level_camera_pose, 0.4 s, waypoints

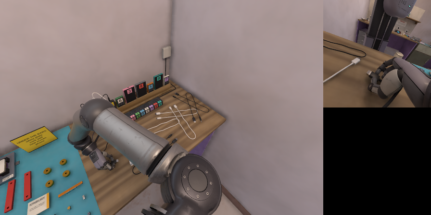R -224 630 238, 49 86 14, 42 -9 -90, 4, tips 15 27 91, 15 50 92, 6 37 54, -8 36 48. Base. Head -63 46. Camera 1492, 0 72 69, 100 0 0
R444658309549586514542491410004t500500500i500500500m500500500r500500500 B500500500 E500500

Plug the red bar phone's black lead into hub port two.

R444654309549586514542491410000t501517491i503484490m500500499r500500499
